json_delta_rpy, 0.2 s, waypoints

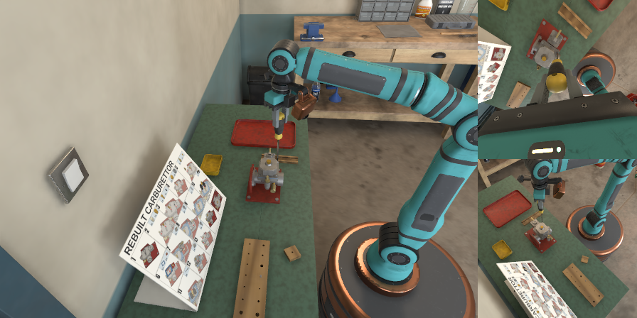R 572 33 292, 0 0 -100, -46 -89 0, 31. Camera 338 846 871, 33 -67 -66, -91 -41 -4

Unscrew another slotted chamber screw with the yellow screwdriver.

{"arm": {"position": {"x": 1.0, "y": 1.0, "z": -0.2}, "rotation": {"roll": 0.0, "pitch": 0.0, "yaw": -32.7}, "grip": 0.20}}
